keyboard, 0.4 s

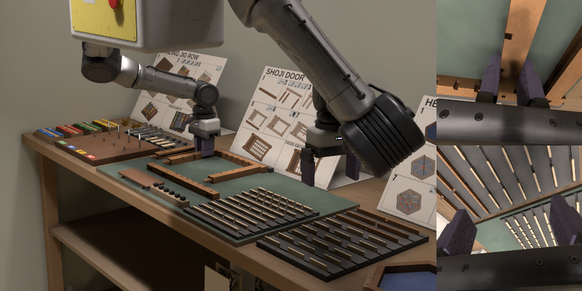R 230 428 1295, 0 100 0, -93 0 -36, 94. L -44 548 1903, 0 100 0, -59 0 81, 23. Base. Camera 581, 0 27 96, 100 1 0

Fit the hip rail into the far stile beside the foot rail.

L> z15
